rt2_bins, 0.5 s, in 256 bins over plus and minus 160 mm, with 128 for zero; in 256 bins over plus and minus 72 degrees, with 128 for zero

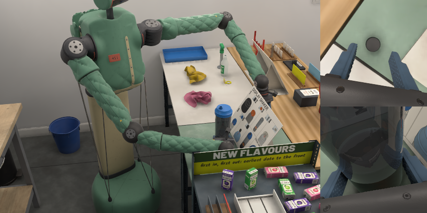R 625 374 831, -76 55 -34, 59 81 0, 78. L 613 740 849, 33 -1 -94, -2 -100 0, 52. Base. Camera 1849 -756 2074, -73 43 -53, 53 85 -4

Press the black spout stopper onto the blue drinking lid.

0 128 128 128 128 128 128 87 137 128 106 128 128 128 134 128 128 128
